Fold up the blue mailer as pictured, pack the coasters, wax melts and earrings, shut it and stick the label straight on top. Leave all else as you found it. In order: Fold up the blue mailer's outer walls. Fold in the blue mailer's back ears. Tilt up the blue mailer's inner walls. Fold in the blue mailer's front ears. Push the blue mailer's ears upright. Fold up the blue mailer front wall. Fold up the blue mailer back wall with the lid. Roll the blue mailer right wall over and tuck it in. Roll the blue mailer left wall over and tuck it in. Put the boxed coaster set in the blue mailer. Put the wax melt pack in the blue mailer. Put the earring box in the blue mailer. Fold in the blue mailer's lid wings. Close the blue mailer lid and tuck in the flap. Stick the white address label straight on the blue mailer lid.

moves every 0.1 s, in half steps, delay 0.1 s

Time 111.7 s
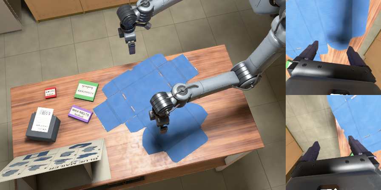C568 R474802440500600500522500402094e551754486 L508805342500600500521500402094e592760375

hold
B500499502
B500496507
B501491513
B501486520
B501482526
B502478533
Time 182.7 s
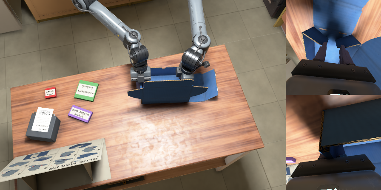C568 R488836392502589455600500505019e424762476 L539820397494599491508491401043e549758489

L550456523470468493500
L559464520473454502500
R499518506 L569478516480442513500
L574484513483438518500
L575488510485438518500
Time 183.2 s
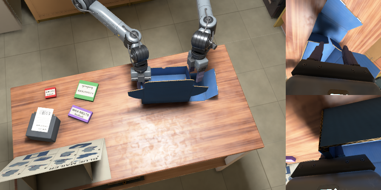C568 R488836392502589454600500506014e424762476 L553812401500595470546473415060e555761505

L573496504492438521500
L572504495499436524500
L572508486502438527500
L573512485505440527500
R499518506494500499500 L570512485508440528500
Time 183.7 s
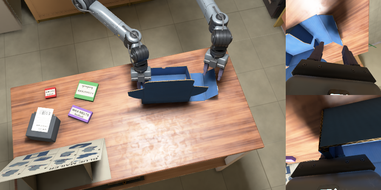C568 R488836392502589454600500506014e424762476 L573812399498594466590487458060e547762505

L570514485508440528500
L569528486511450529500
L563546492512464528500
L546570495516480526500
L529588501516494523500
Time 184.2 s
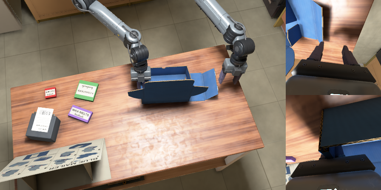C568 R488836392503589454600500506014e424762476 L591820395486595472599515503060e547757486

L511576503514500515500
L499554506510502508500
L496530505505502504500
hold
hold
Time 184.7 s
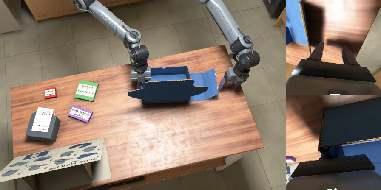C568 R488836392503589454600500506014e424762476 L593835395475595481596526505060e560751476

hold
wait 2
Le515500505
Le529500508
Le533498508
Le534496505
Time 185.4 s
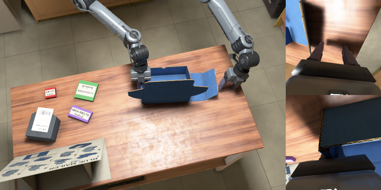C568 R488836392503589454600500506014e424762476 L593835395476595481597526505060e563751477

Le534494502
L487504501
L465508500
L453512501502500492500
L456512501502500480500
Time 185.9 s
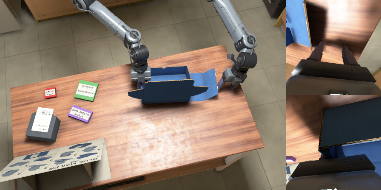C568 R488836392503589454600500506014e424762476 L588836394476595481597525505060e565752480

L459514502502500473500
L463516501501500471500
L468514501501500476500
L468512501501502486500
L476508503500502493500
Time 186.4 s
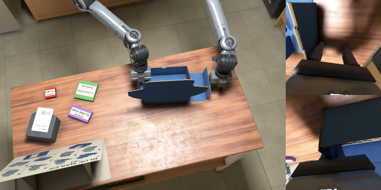C568 R488836392503589454600500506014e424762476 L579838394498598483600503505061e562756487

L486504504
L489494505
L488476503
L483464503
L479460504
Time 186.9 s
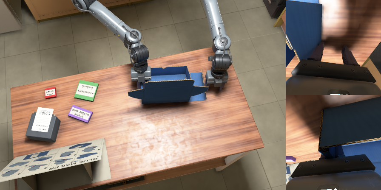C568 R488836392502589454600500505014e424762476 L577836394502598483600499505059e561757489

L472460503500500507500
L464464503500500512500
L459470502496500517500
L456474501491500520500
L451476504488500522500e449506513
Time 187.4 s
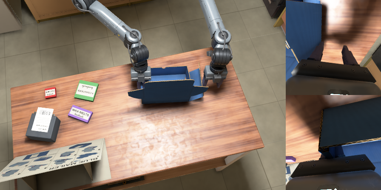C568 R488836392502589454600500505014e424762476 L571824393496598481600505505060e554758491

L447474509486498523500e444504516
L446478512485496521500
L441484511483496518500
L434494508487498510500e467504530
L432504504e495506529
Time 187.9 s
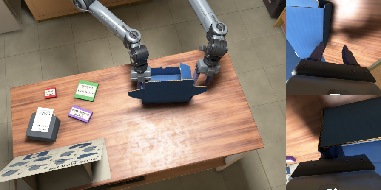C568 R488836392503589454600500506014e424762476 L556818395478592467597525505060e539759496

L436508499497500495500
L439512500498500489500
L456518501497498483500
L475526501493498476494
L491532505491500475500
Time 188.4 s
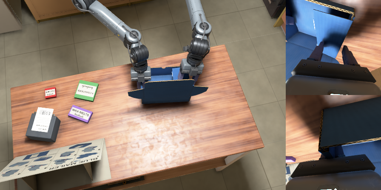C568 R488836392503589454600500506014e424762476 L539820394487591462599516505060e547762505

L504536507492500479485
L513540506493500485500
L514542508494500490480
L514550508494500494500
L508548509492502498490
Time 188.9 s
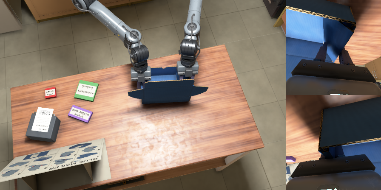C568 R488836392502589454600500506014e424762476 L542827394502589455600500505034e558761507

L510534505
L506530506498500501490
L506518506500500500490
L499516506502500499492
hold
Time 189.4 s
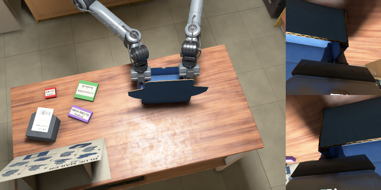C568 R488836392503589454600500505014e424762476 L545832394502587451600500505016e559761508

hold
hold
hold
L497514507503500501506
hold
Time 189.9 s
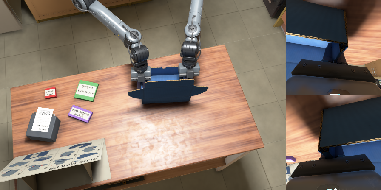C568 R488836392503589454600500505014e424762476 L545832394503587451600500505014e559761508

hold
L499522506
L501528506
L501536506
L501542509
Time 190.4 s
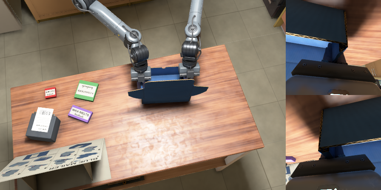C568 R488836392503589454600500505014e424762476 L545833394502587451600500505013e559761508

L501546509
L499550510
L500552512
L498552513503500501510
L499552514503500501505
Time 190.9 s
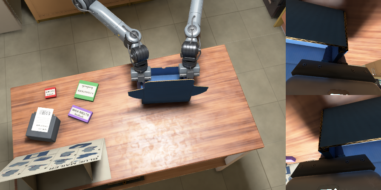C568 R488836392503589454600500505014e424762476 L545833394503587450600500505014e559761508

L499554514
hold
L502540508
hold
hold
